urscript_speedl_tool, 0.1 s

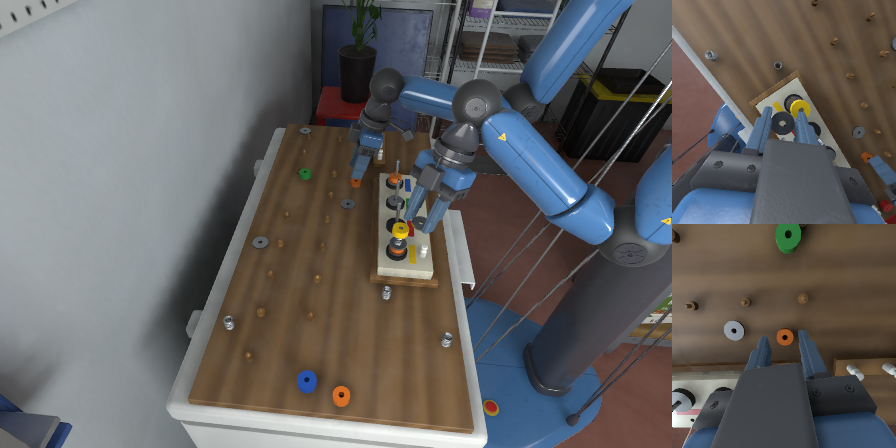R 67 585 827, -24 97 -1, -3 0 100, 41. L 170 495 540, -26 95 -18, -66 -4 75, 34. Base. Camera 654, 2 69 73, 100 -2 0

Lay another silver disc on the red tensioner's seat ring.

speedl(in_tool([0.000, 0.000, 0.000, 0.00, 0.00, 0.00]), a=5) # right
rq_move(144) # right
speedl(in_tool([-0.042, 0.118, -0.012, -0.02, -0.12, 0.64]), a=5) # left
rq_move(179) # left
set_base([0.000, 0.000, 0.00])
